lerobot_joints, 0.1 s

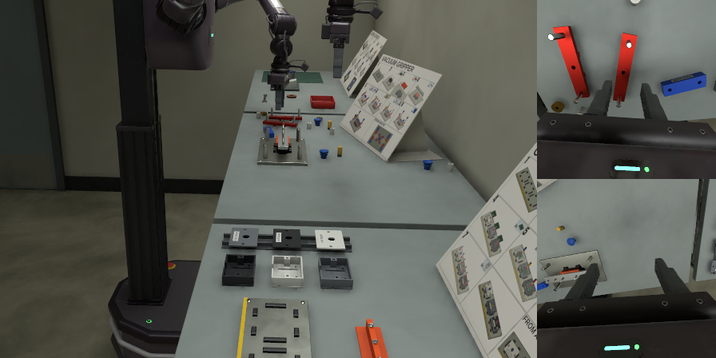R joints 147 45 -145 94 -79 35 129, 493 -348 1156, 0 0 -100, -10 -100 0, 79. L joints 109 52 -128 128 -65 -4 -31, 352 210 930, 0 -1 -100, -20 -98 1, 40. Torso joints 784. Base. Camera 341 -1742 1390, -1 93 -36, 100 2 2
{"right_j1.pos": 146.6, "right_j2.pos": 44.9, "right_j3.pos": -145.1, "right_j4.pos": 94.0, "right_j5.pos": -78.8, "right_j6.pos": 35.5, "right_j7.pos": 129.5, "right_grip.pos": 72, "left_j1.pos": 109.1, "left_j2.pos": 52.4, "left_j3.pos": -128.2, "left_j4.pos": 128.0, "left_j5.pos": -64.5, "left_j6.pos": -4.5, "left_j7.pos": -31.1, "left_grip.pos": 37, "t1.pos": 784.1, "forward.pos": 0.0, "left.pos": 0.0, "turn_left.pos": 0.0}

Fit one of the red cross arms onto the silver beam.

{"right_j1.pos": 146.4, "right_j2.pos": 44.9, "right_j3.pos": -145.2, "right_j4.pos": 94.0, "right_j5.pos": -78.6, "right_j6.pos": 35.3, "right_j7.pos": 129.6, "right_grip.pos": 72, "left_j1.pos": 106.3, "left_j2.pos": 54.2, "left_j3.pos": -126.9, "left_j4.pos": 127.1, "left_j5.pos": -65.5, "left_j6.pos": -6.3, "left_j7.pos": -37.8, "left_grip.pos": 37, "t1.pos": 785.9, "forward.pos": 0.0, "left.pos": -0.1, "turn_left.pos": 0.0}
